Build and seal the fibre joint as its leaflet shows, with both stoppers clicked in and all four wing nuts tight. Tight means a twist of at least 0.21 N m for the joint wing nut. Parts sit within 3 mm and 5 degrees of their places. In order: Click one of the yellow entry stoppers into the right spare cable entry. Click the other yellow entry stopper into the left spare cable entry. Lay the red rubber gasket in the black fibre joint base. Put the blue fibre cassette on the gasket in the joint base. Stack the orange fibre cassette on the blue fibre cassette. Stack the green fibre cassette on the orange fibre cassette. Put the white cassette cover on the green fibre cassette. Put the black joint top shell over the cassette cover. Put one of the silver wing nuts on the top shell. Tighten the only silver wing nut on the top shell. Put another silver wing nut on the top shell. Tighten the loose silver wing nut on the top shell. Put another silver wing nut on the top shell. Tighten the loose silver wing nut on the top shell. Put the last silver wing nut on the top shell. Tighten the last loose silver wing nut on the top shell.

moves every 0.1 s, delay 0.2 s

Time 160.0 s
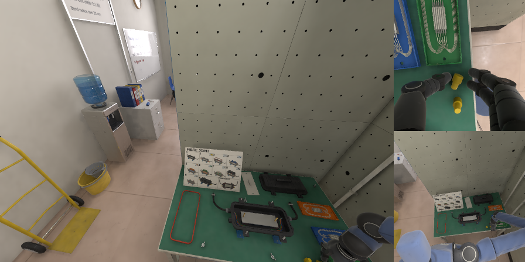C534 R657724290504600497471498404036t500470677i515529678m485528678e700565227

hold
hold
R499499498t500502500i500499500m500499500
Rt500506500i500495500m500495500
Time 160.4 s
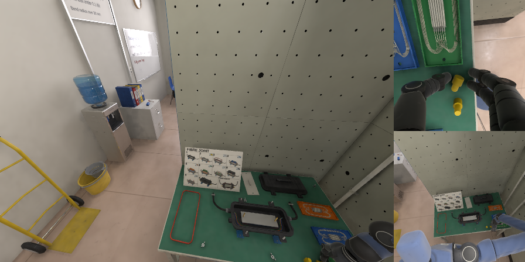C534 R657726290500600499472500404036t500470677i515529678m485528678e700565224

Ri500495500
Rt500506500i500495500m500495500
Rt500506500i500495500m500495500
Rt500506500i500495500m500495500
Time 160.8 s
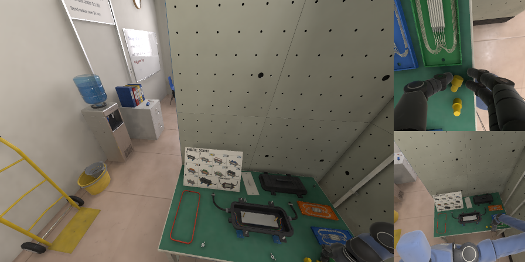C534 R657726290500600500471500404026t500476677i515525678m485524678e700565224

Rt500506500i500495500m500495500
Rt500501500i500495500m500499500
Ri500495500
Rt500500499i500494500m500500499
